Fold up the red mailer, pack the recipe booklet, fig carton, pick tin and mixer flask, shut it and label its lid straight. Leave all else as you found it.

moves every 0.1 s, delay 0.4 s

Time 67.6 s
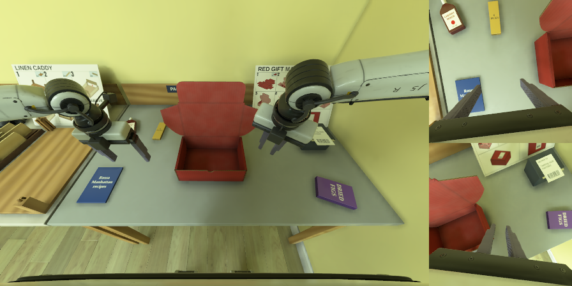C548 R548592325509596526582508443029e611510281 L422608324500599511600500500124e374524259 E500548

R522485483492515504500 L460517487497499501500
R525484485493513504500 L475512492
R526484488494510503500
R517491493496506502500
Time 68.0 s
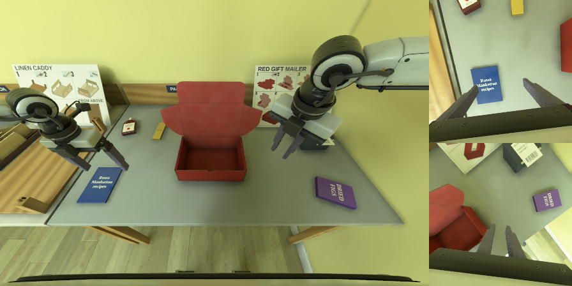C548 R555587318505599511565505425029e618510273 L401613317501600502600499500128e369530248 E500548

hold
R500500501
hold
L500500500
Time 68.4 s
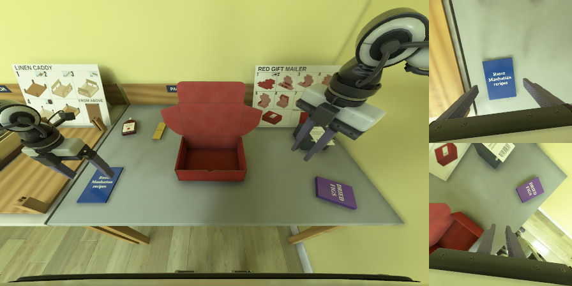C548 R566580312500600501551501414029e625512265 L393617314501600501600499501128e367532245 E500548

hold
L500507500
L500518500
L499525500499501501500
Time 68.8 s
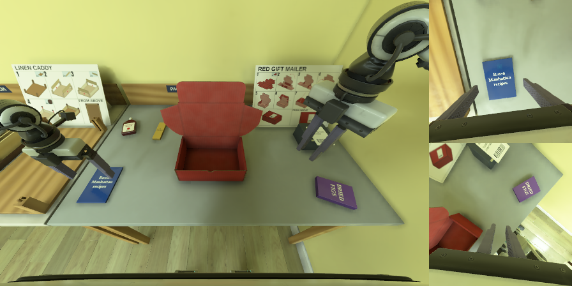C548 R566580312500600500550500413029e625512265 L393617314500600501600500501128e367532245 E500548

L499526500
L500522500
L500517500
L500511501
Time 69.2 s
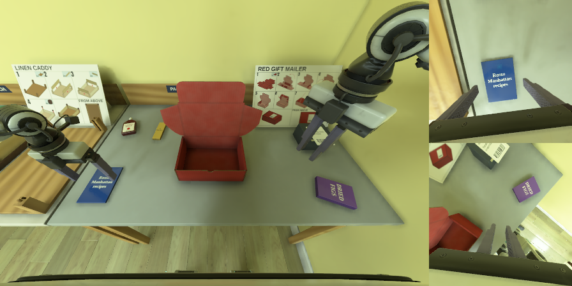C548 R566580312500600500550500413029e625512265 L393624314500600500600500500128e368533247 E500548

L500505500
L500501500
hold
L500500500500500500472
